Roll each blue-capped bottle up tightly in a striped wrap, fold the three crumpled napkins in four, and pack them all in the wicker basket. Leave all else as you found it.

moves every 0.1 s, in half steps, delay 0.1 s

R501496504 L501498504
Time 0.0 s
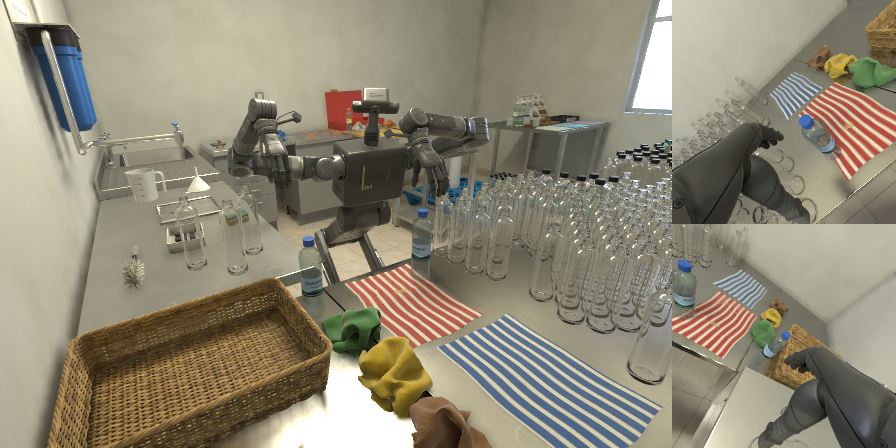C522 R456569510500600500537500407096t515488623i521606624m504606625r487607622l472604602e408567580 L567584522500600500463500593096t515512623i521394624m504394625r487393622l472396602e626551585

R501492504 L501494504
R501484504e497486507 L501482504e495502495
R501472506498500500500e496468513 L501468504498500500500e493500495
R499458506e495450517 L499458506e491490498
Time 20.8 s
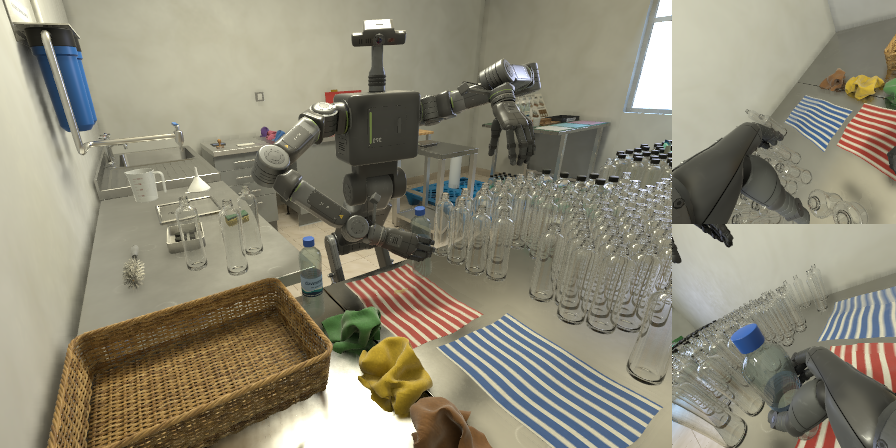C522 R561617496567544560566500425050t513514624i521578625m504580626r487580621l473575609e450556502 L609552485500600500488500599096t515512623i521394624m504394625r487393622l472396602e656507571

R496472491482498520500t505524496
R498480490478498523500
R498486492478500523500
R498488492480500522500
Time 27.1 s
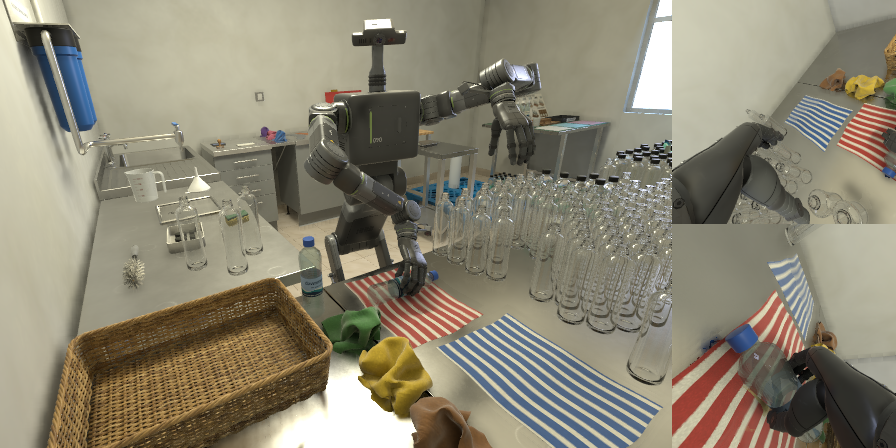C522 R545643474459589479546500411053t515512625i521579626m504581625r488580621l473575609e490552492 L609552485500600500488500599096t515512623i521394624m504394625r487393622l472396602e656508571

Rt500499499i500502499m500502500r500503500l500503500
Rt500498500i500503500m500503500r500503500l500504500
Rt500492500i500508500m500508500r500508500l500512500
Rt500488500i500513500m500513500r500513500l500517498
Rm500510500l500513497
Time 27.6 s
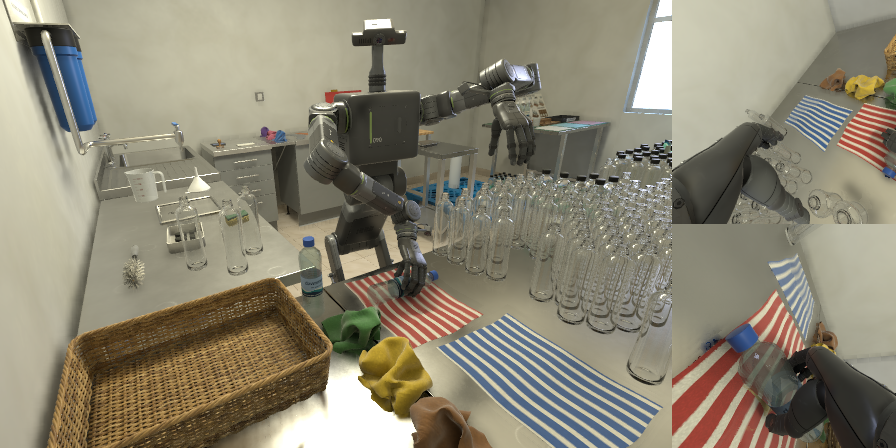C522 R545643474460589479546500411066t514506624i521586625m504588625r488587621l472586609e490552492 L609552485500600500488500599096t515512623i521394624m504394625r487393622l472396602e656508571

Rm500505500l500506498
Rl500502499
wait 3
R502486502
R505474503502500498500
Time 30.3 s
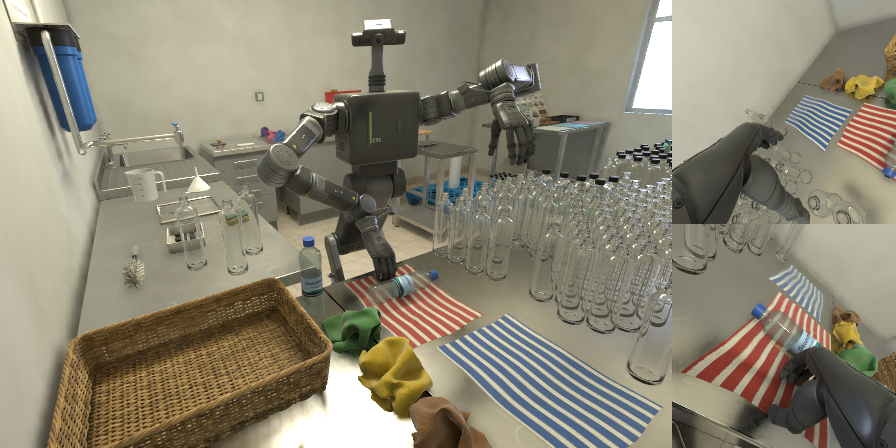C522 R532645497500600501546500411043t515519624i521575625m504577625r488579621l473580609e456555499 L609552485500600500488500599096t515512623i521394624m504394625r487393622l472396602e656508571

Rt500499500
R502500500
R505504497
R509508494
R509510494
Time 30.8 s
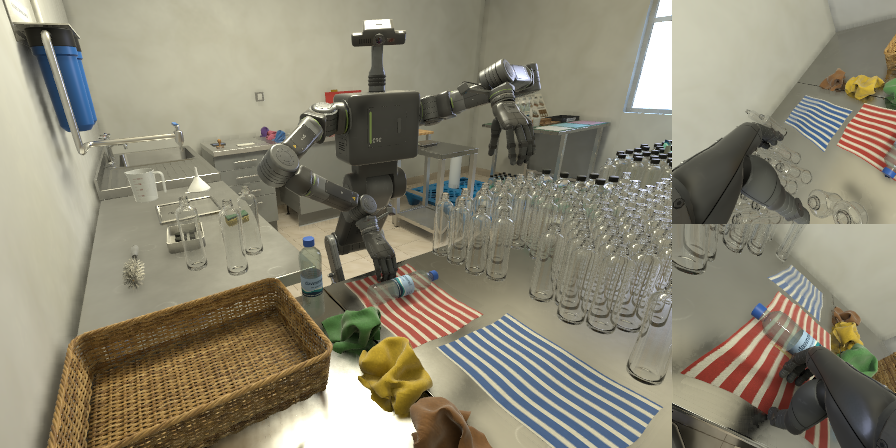C522 R532646497500600500546500411046t515517624i521577625m504578625r488579621l473580609e456555499 L609552485500600500488500599096t515512623i521394624m504394625r487393622l472396602e656508571

R507508496
hold
hold
hold
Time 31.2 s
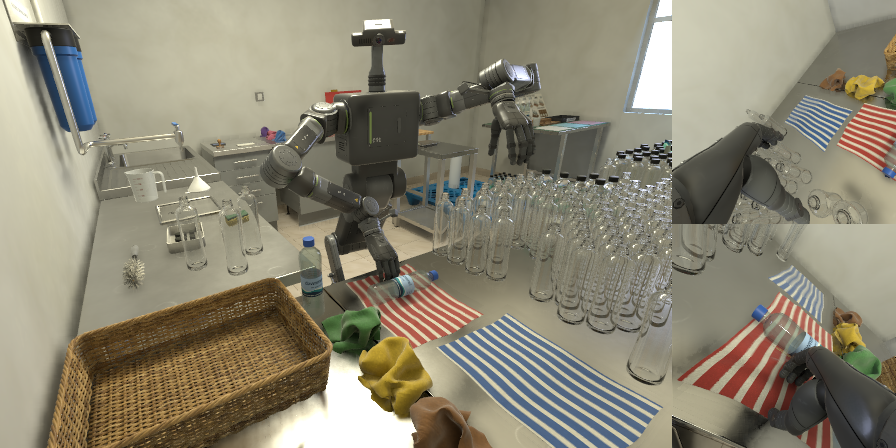C522 R534646496500600500546500411046t514516624i521577625m504577625r488579621l473580609e458556499 L609552485500600500488500599096t515512623i521394624m504394625r487393622l472396602e656508571

R500504500t501503500i500499500m500498500r500498500l500499500
R500502498t501506499i500498500m500499500r500493500l500493500
R502502498t502517497i500492499m500497499
R502502498t502526494i500487498m500494499r500495500l500495500
R502500498t502525493i500486497m500492498r500496500l500497500
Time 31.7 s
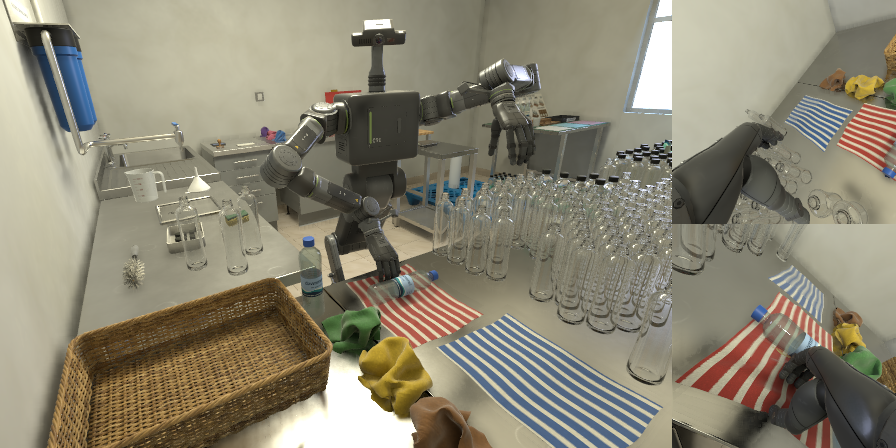C522 R534646495500600500546500411036t515523623i521573625m504575625r488573621l473575609e458556499 L609552485500600500488500599096t515512623i521394624m504394625r487393622l472396602e656508571

R500500498t502517495i500489498m500492499r499495500l500495500
R502498498t501510497i500492498m500493499r499494500l500494500
R503498495i500494499m500494500r500494500l500494500
Rt500505499i500493499m500495500r500495500l500495500
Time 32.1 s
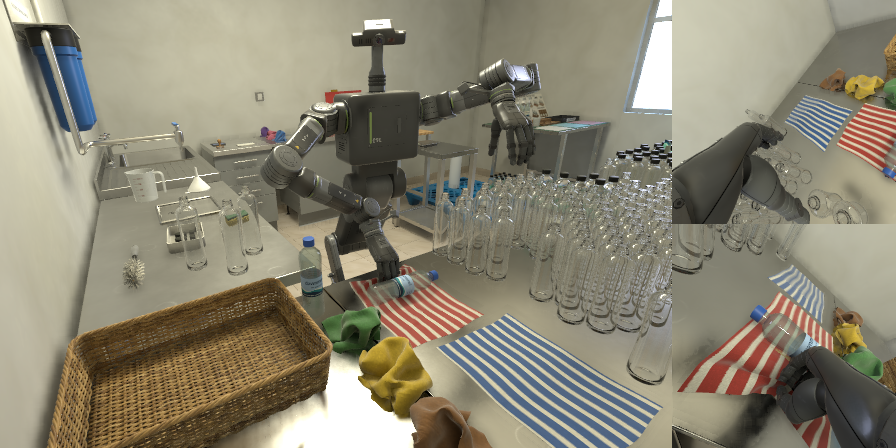C522 R535647494500600500546500411001t517546618i521560623m504565623r487567621l472569610e459556499 L609552485500600500488500599096t515512623i521394624m504394625r487393622l472396602e656508571

R503498495t500506498i499492498m500496500r500495500l500495500
Rt500508498i499491498m500496500r500496500l500496500
R501498496t500509496i499490497m500496499r500496500l500496500
R502498498t501510496i500489497m500496500r500497500l500497500
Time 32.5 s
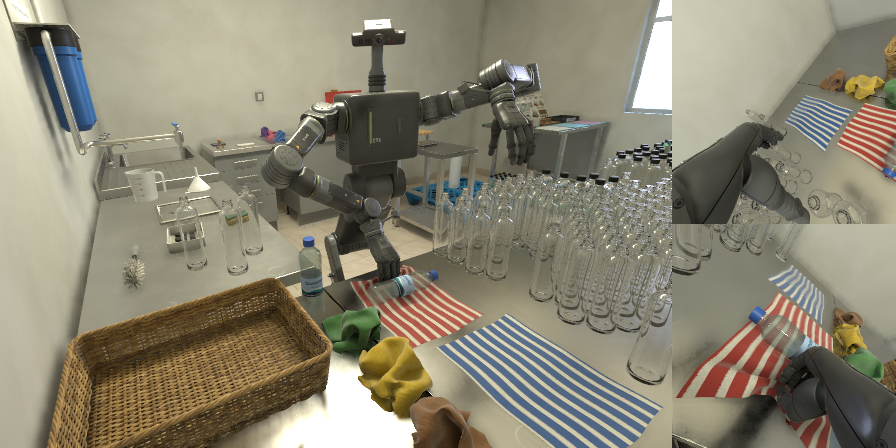C522 R535647493500600500546500411000t517547619i520559624m504559623r487560621l472563610e459556498 L609552485500600500488500599096t515512623i521394624m504394625r487393622l472396602e656508571

R503500495t501511495i500488496m500496499r500497500l500497500
R504500497t501512495i500488496l500497500
R502500498i500487495m500497499r500498500
Rt501513494r500498500
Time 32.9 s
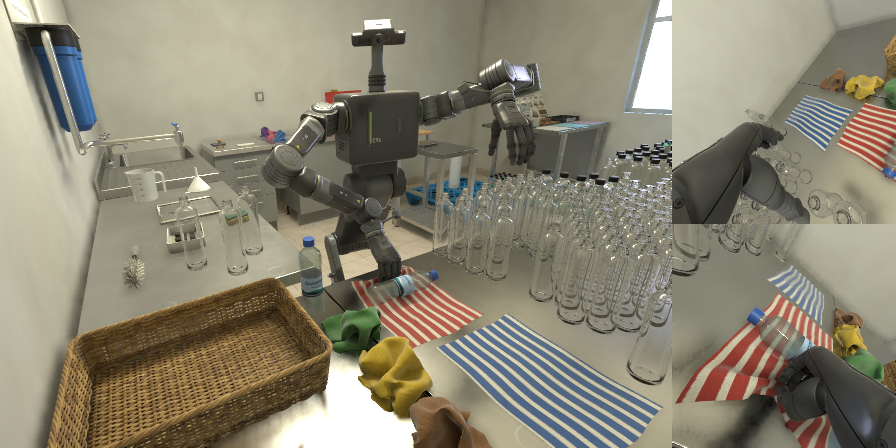C522 R536647492500600500546500411000t517547619i521559624m504555623r487557621l472559610e459556498 L609552485500600500488500599096t515512623i521394624m504394625r487393622l472396602e656508571

R500500500r500498500l500499500
Rm501497500l500499500
Rt501513494i498486495r500499500
Rm500497499l501499500
Rt501514494i499485495r500499500
Rm500497499r500499500l500499500
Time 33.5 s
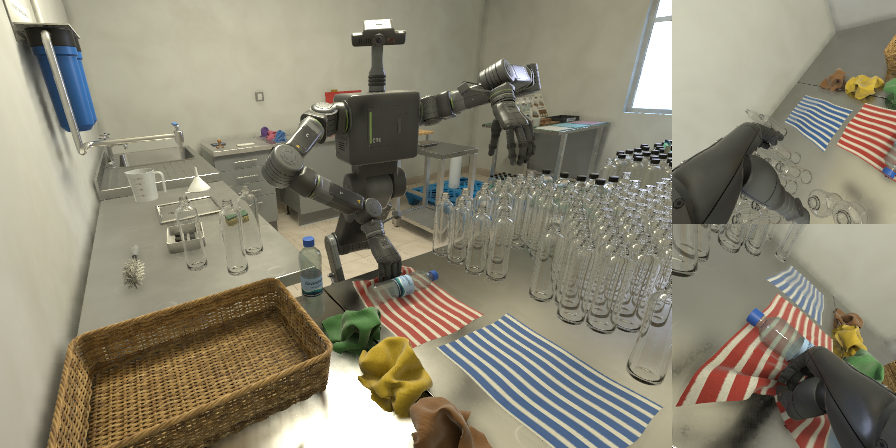C522 R536646492500600500546500411000t517547620i521559625m504554623r487554621l472556610e459555498 L609552485500600500488500599096t515512623i521394624m504394625r487393622l472396602e656508571

Rr500499500l500499500
Rt501515493i498484495m500496499r500498500l500498500
Ri498484494
Rt501516492i498484494m500496498
Rt501517492i499483494m501496498r500499500l500499500
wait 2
Rt501518491m500495498r500499500l500499500
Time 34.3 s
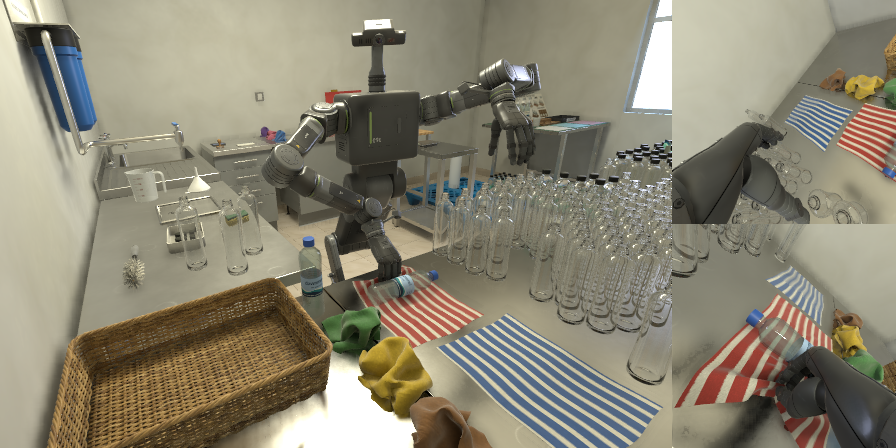C522 R536646491500600500546500411000t517547621i522557626m504553624r487551622l472553610e459555498 L609552485500600500488500599096t515512623i521394624m504394625r487393622l472396602e656508571

Ri498483493
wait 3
R498496502
R498490502
R500480500
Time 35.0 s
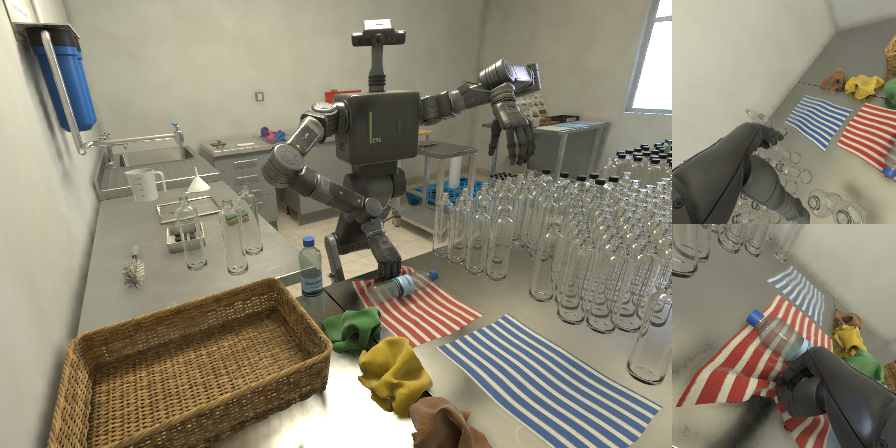C522 R536646492500600500546500411000t516547621i520558626m504552624r487550622l472552610e459555498 L609552485500600500488500599096t515512623i521394624m504394625r487393622l472396602e656508571

R500472500e499482496
R502466498e499476494
R503464495
R506464489
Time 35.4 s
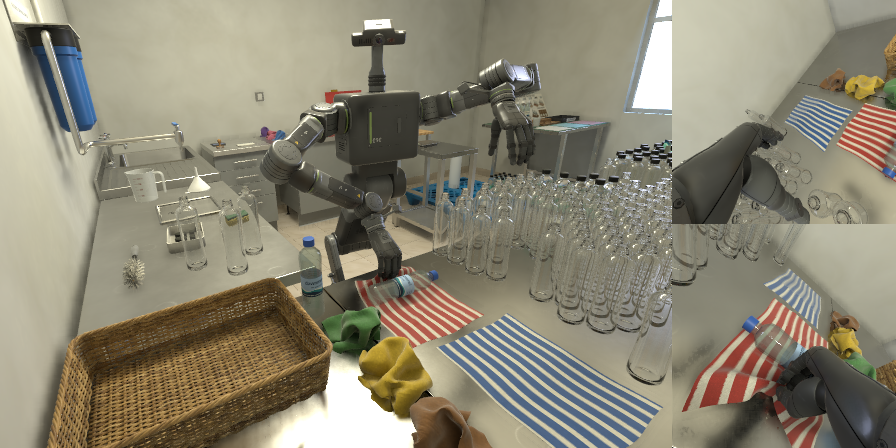C522 R536641491500600500546500411000t516547621i520558626m504552624r487550622l472552610e459552497 L609552485500600500488500599096t515512623i521394624m504394625r487393622l472396602e656508571

R509466484
R511472482
R511478482
R507484484
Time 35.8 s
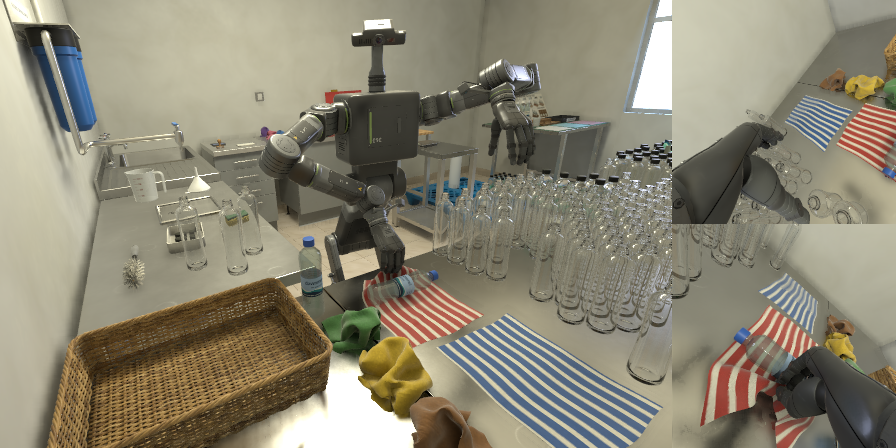C522 R538635488500600501546500411000t516547621i520558626m504552624r487550622l472552610e458548497 L609552485500600500488500599096t515512623i521394624m504394625r487393622l472396602e656508571

R506488489
R503492495
R502496500
hold
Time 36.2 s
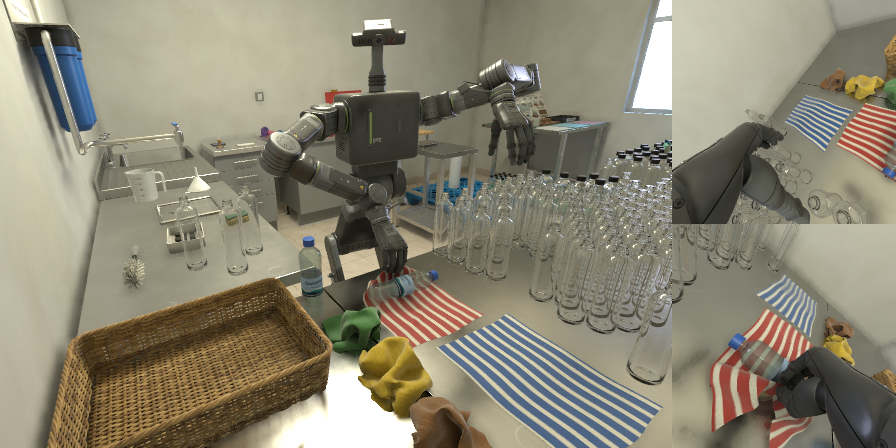C522 R539633485500600500546500411000t516547621i520558626m504552624r487550622l472552610e459546496 L609552485500600500488500599096t515512623i521394624m504394625r487393622l472396602e656508571

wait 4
R501498504
hold
hold
hold
R496502509
R493506516
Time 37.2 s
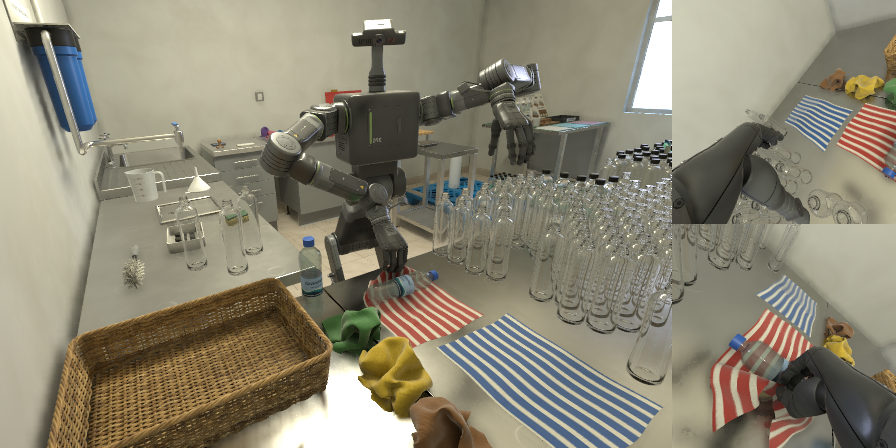C522 R539633486500600500546500411000t516547621i520558626m504552624r487550622l472552610e459546496 L609552485500600500488500599096t515512623i521394624m504394625r487393622l472396602e656508571

R488512523e496508503
R485518527e497512505
R486528529e497518505
R487536527
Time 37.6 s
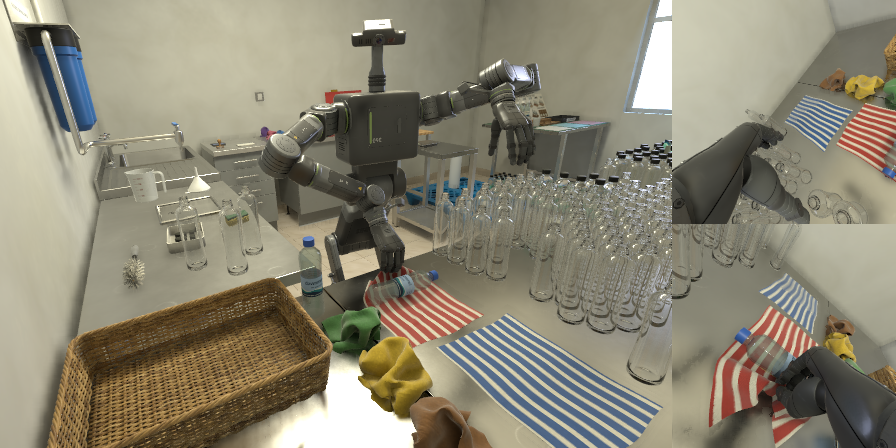C522 R537636489500600500546500411000t516547621i520558626m504552624r487550622l472552610e458548497 L609552485500600500488500599096t515512623i521394624m504394625r487393622l472396602e656508571

R493540516
R497536507
R500530500
R500522500
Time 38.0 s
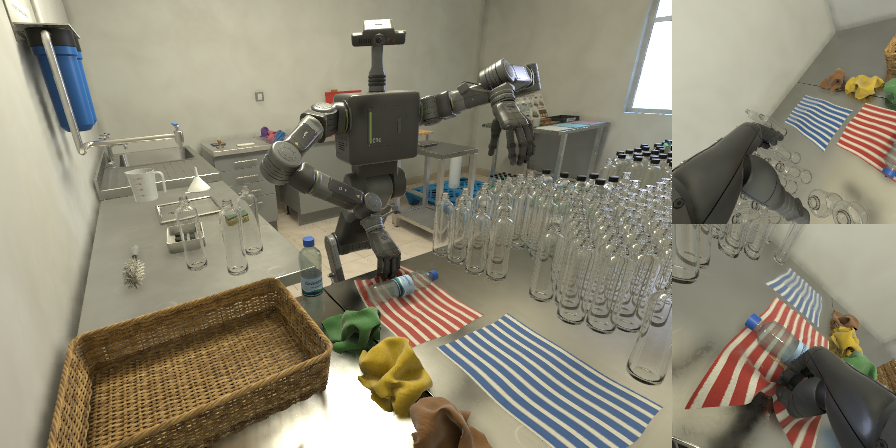C522 R536643493500600501546500411000t516547621i520558626m504552624r487550622l472552610e459553498 L609552485500600500488500599096t515512623i521394624m504394625r487393622l472396602e656508571

R498512502t501512495i500487495m501498499r500502500l500501500
R499502506t500499501i500495498m500502501r500506500l500505500
R498500509t499488503i500502499m500507501r500507500l500509500
R496500509t498488503i500500499m500506501r500506500l500505499
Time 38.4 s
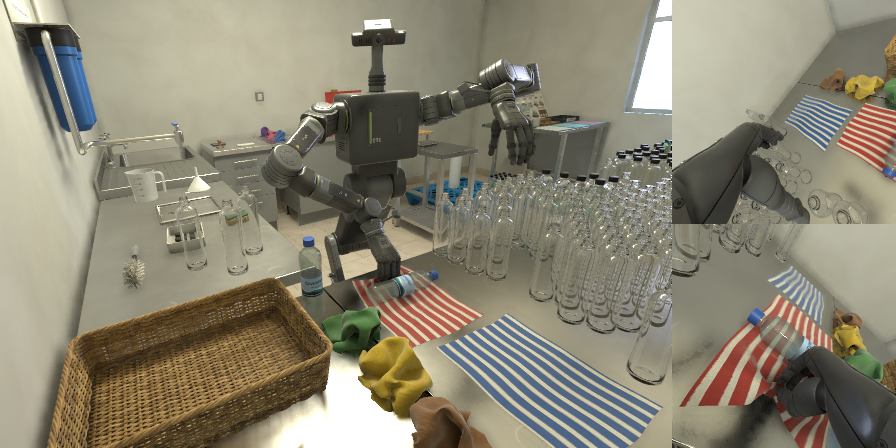C522 R536646493500600500546500411000t517547621i521558626m504553624r487553621l472554610e459555498 L609552485500600500488500599096t515512623i521394624m504394625r487393622l472396602e656508571

R495500507t498483503i500506500m500509501r500508500l500506500
R495500507t499494501i500503500m500503500r500504500
R497500507t500491500i500509500m500506500r500507500l500508500
R496500509t501496500i500502500m500501500r500502500l500503500
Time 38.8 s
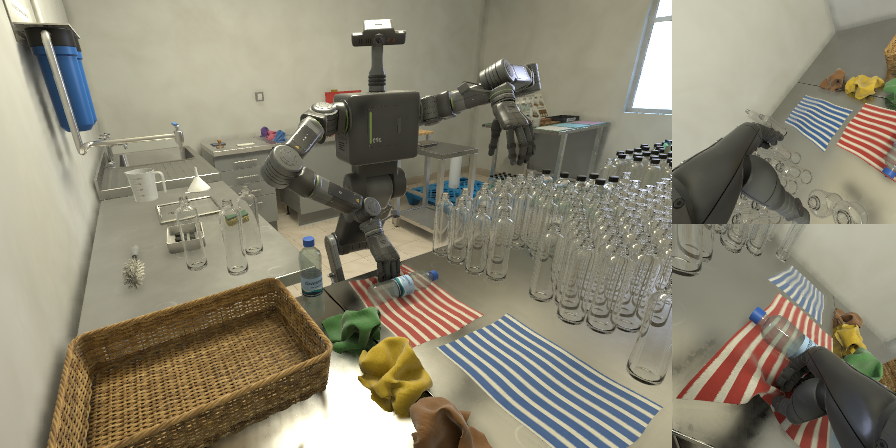C522 R535646494500600500546500411015t514532625i521562625m504562625r487562621l472562609e459556499 L609552485500600500488500599096t515512623i521394624m504394625r487393622l472396602e656508571

Rt501490500i500506500m500506500r500507500l500507500
R495500507t500493500i500502500m500503500r500503500l500503500
R497500507t500489499i500508500m500508500r500508500l500508500
R495500507t500494499i500505500m500503500r500503500l500503500e504496497
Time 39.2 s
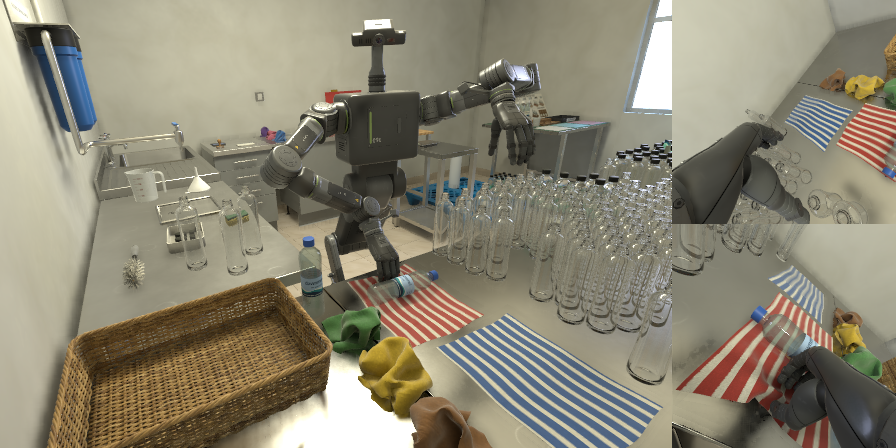C522 R535646495500600500546500411028t515524624i521567625m504567625r487568621l472569609e458556499 L609552485500600500488500599096t515512623i521394624m504394625r487393622l472396602e656508571

R497500507t500490499i500510500m500508500r500507500l500507500e504496497
R497500507t500498500m500507500r500504500
R497498507t500498501i500511500m500511500r500507500l500507500
R497498507m500509500
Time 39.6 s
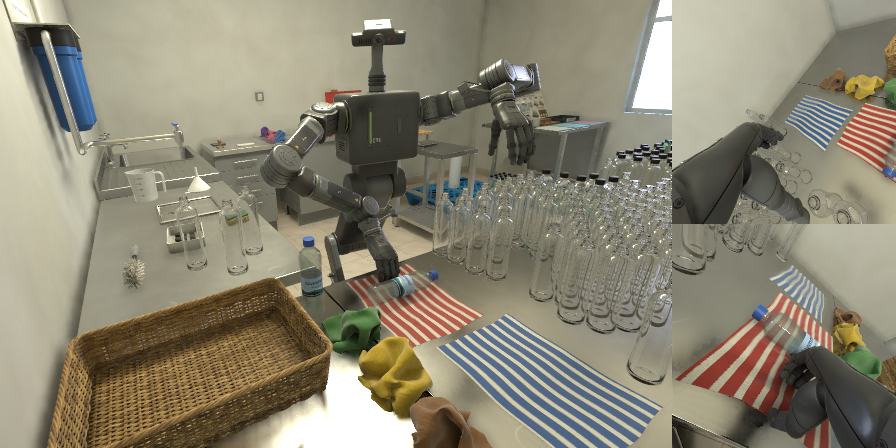C522 R534646496500600500546500411045t515515623i521576625m504574625r487575622l472577609e458556499 L609552485500600500488500599096t515512623i521394624m504394625r487393622l472396602e656508571

hold
R498498502t500501500i500498500m500499500r501500500l501500500
R496492499t500505500i500498501m500500501r500498500l501498500
R491482496t501511499i500495500m500498500l500498500
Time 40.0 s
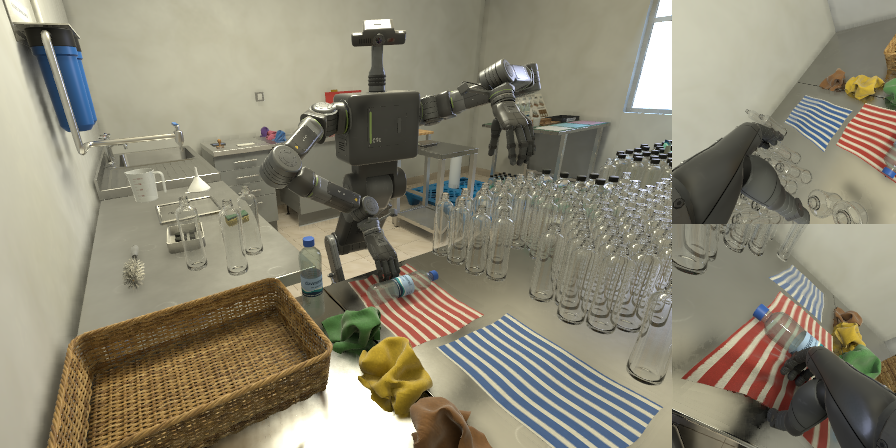C522 R534646497500600500546500411052t515515624i521583625m504582625r487579621l472581609e458556499 L608552485500600500488500599096t515512623i521394624m504394625r487393622l472396602e656508571

R486470491t500502500i500496500m500496500r500498500l500498500
R483460487t500500501i500495500m500495500r500497500l500497500
R480456484t499498500i500495500m500495500r500497500
R481456486t500501500i500495500m500495500r500497500l500497500
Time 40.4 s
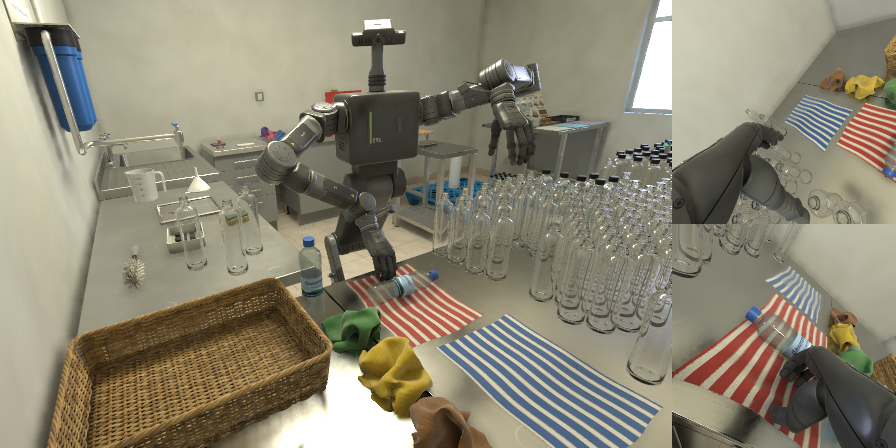C522 R531642495500600500546500411042t515520624i521577625m504578625r488576622l473578609e454552499 L609552485500600500488500599096t515512623i521394624m504394625r487393622l472396602e656508571

R484466489t500505499i500498500m500499500
R488474492t501511498i500496499m500498499e486478503
R493486495t500501500i500499500m500499500e496488501
R498492498t500496501e500494500
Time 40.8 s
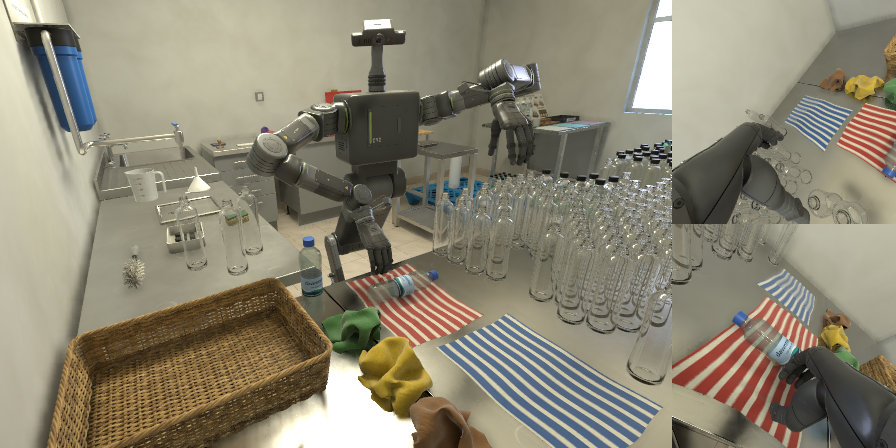C522 R528635492500600500546500411033t515525624i521572625m504574625r488573622l472575609e449547501 L608552485500600500488500599096t515512623i521394624m504394625r487393622l472396602e656508571

Re502498500
hold
hold
R496496501500500498500m500499500 L486502501500498500500t500497501i500502501m500501500r500501500l500501500
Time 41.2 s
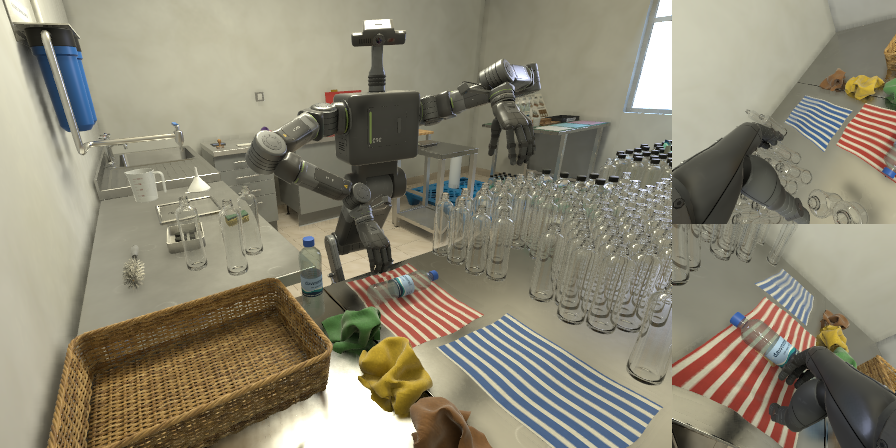C522 R527634491500600500546500411036t515522624i521572625m504573625r488573622l472575609e448546501 L608552485500600500488500599096t515512623i521394624m504394625r487393622l472396602e656508571

R489496498499498496500t500501500m500501500r500499500 L471508500500494502500t500491502i500504501m500503500r500504500l500503502
R483494495501498494500t499500500m500499500 L451516500500490502500t500499500i500501500m500501500
R476494493503496493500t500501500i500499500r500499500l500499500 L436520499498486502500t500490502i500506501m500505500r500506500l500504502
R474492491502496491500t500504499i500498500 L422528499498482502500t500499500i500503500m500502500r500502500l500499500e458488453
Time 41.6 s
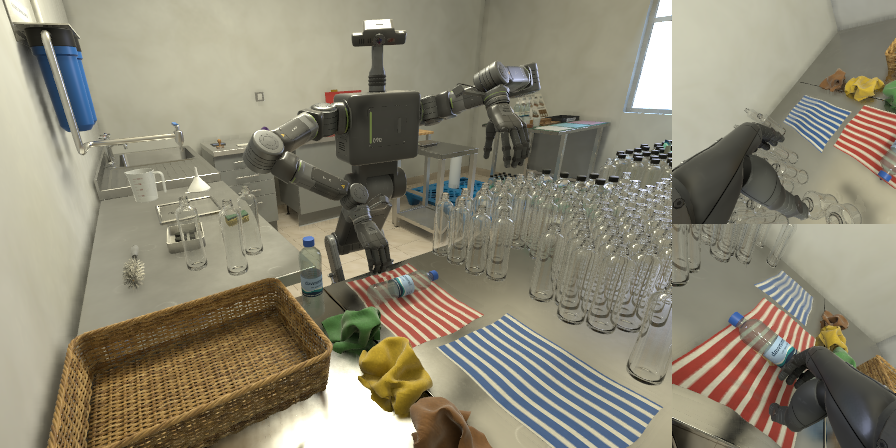C522 R526634491502600501547499412036t515522624i521572625m504573625r488572621l472575609e445545502 L604554485499600500484499599095t515506625i521398625m504396625r488397622l472398603e654508568

R472492491502496491500t500501500m500498500r500499500 L418534500499480504500t500496500i500506500m500505500r500505500l500502501
R472492491502496491500t500503500m500499500l500499500 L417538503499480504500t500499499i500504500m500505500r500505500l500503501
R474492491502494491500t500507499i500497500m500498500r500498500l500498500 L422542506499482504500t500497499i500505500m500507500r500505500l501506503
R476492493502496491500t500501500i500499500m500500501r500499500 L424548509499482504500t500496500i500505500m500505500r500505500l500505502
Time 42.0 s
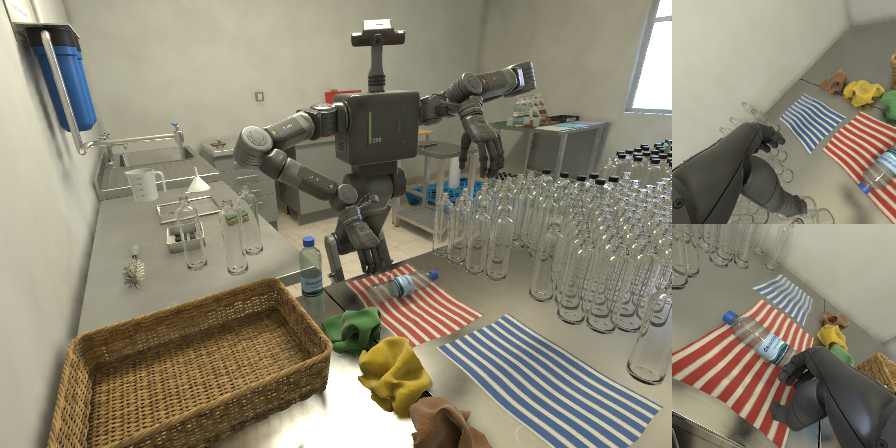C522 R521632489508600503549498413032t515524624i521570625m504571625r488571621l472574609e437543507 L587560484497600499471500596085t515502625i521404625m504401625r488403622l472401605e645507558

R478494494501496494500m500498500r500498500l500498500 L427556515499482504500t500495500i500505500m500507500r500505500l500507503
R481496496501498496500r500499500 L435560519498482502500t500494500i500505500r500505500l500507503
R483496495501498496500 L444566526496482503500t500493500i500505500m500507500r500507500l500508502e453524460
R487496498t500499500 L453572530496484503500i500505500m500505500r500505500l500507501e458528466
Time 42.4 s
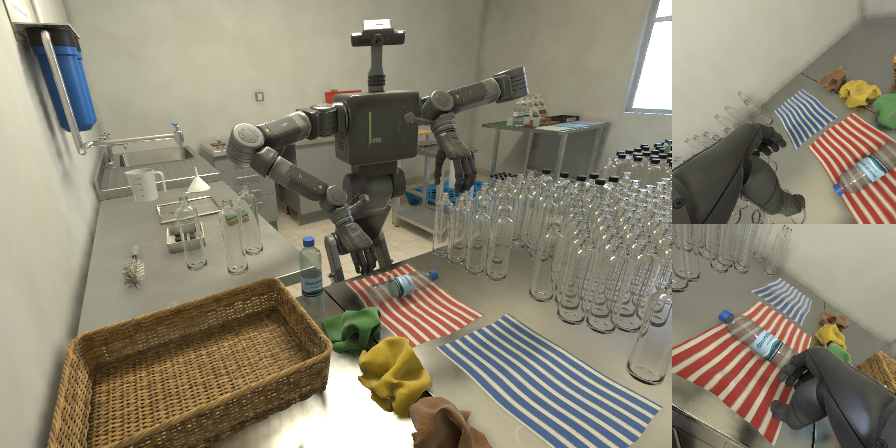C522 R516632487512599504552497414029t515526624i521569625m504569625r488569621l472572609e432541512 L572571486495600498460500591072t515497624i521410625m504409625r488409622l472409608e635511548

R492498500 L460576537497484505500t500493500i500505500m500507500r500507500l500504500e461536469
R494502501 L467578537495486505500t500496500i500505500l500503500
R495504503 L469578539495486503500t500494500i500505500m500507500r500507500l500504500
R495504503 L473578536495488503500i500505500
